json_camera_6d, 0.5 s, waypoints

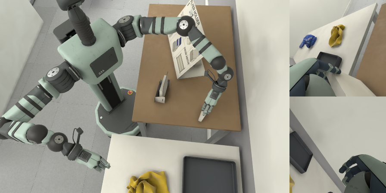R -167 279 766, 38 66 65, 83 6 -55, 28, tips 13 12 91, 13 68 91, 5 37 62, -8 34 55. L 331 40 1015, 8 41 91, 50 -80 32, 81, tips 13 12 102, 18 -77 108, 3 -101 102, -11 -83 103. Base. Camera 1110, -7 -41 -91
{"right": {"position": [-0.167, 0.279, 0.766], "rotation": [0.401, -0.752, 0.523, 0.832, 0.060, -0.551], "gripper": 0.028, "thumb": [0.013, 0.012, 0.091], "index": [0.013, 0.068, 0.091], "middle": [0.005, 0.037, 0.062], "ring": [-0.008, 0.034, 0.055]}, "left": {"position": [0.331, 0.040, 1.015], "rotation": [-0.861, -0.428, 0.273, 0.501, -0.803, 0.322], "gripper": 0.081, "thumb": [0.013, 0.012, 0.102], "index": [0.018, -0.077, 0.108], "middle": [0.003, -0.101, 0.102], "ring": [-0.011, -0.083, 0.103]}, "base": [0.000, 0.000, 0.000]}

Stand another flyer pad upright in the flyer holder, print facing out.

{"right": {"position": [-0.168, 0.278, 0.766], "rotation": [0.402, -0.751, 0.524, 0.831, 0.060, -0.552], "gripper": 0.028, "thumb": [0.013, 0.012, 0.091], "index": [0.013, 0.068, 0.091], "middle": [0.005, 0.037, 0.062], "ring": [-0.008, 0.034, 0.056]}, "left": {"position": [0.312, 0.029, 1.004], "rotation": [-0.679, -0.642, 0.355, 0.730, -0.643, 0.232], "gripper": 0.073, "thumb": [0.010, -0.001, 0.105], "index": [0.017, -0.078, 0.108], "middle": [0.004, -0.080, 0.106], "ring": [-0.010, -0.083, 0.102]}, "base": [0.000, 0.000, 0.000]}
